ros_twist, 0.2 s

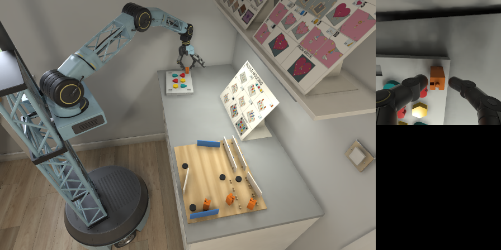R 913 255 76, 2 -7 -100, 86 -51 5, 35, tips 0 -31 175, 30 124 157, 0 28 178, -30 124 157. Camera 50 -967 966, 41 57 -71, 82 -57 1

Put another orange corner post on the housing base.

twist: {linear: {x: -0.011, y: -0.027, z: 0.069}, angular: {x: 0.00, y: 0.00, z: 0.00}}
gripper: {position: 0.035}
thumb: {thumb_x: 0.000, thumb_y: 0.000, thumb_z: 0.000}
index: {index_x: 0.000, index_y: 0.000, index_z: 0.000}
middle: {middle_x: 0.000, middle_y: 0.000, middle_z: 0.000}
ring: {ring_x: 0.000, ring_y: 0.000, ring_z: 0.000}
